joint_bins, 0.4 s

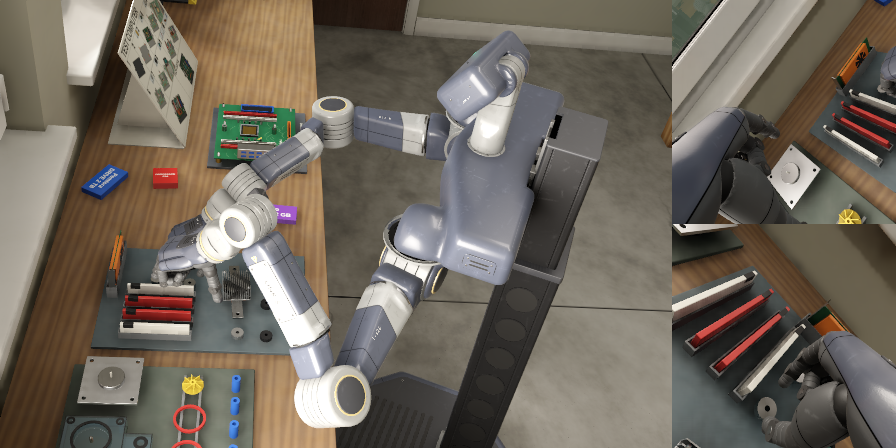R joints -10 83 -86 62 59 -59 40, 535 196 51, 0 0 -100, 79 62 0, 19, tips 15 23 124, 15 71 126, 6 43 74, -10 40 66, -21 39 59. L joints 80 84 -47 102 80 -98 15, 431 396 251, 1 0 -100, -100 0 -1, 72, tips 15 13 123, 15 -106 123, 6 -43 74, -10 -40 66, -21 -39 59. Torso joints 457. Base. Camera -51 1276 1293, 19 -73 -66, -93 -35 11

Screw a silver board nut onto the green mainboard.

129 119 125 126 121 135 129 53 128 128 128 128 128 128 128 128 128 128 128 128 128 128 128 128 128 128 128 128 128 128 192 128 128 128 128 128 128 128 128 128 128 128 128 128 128 128 128 128 128 128
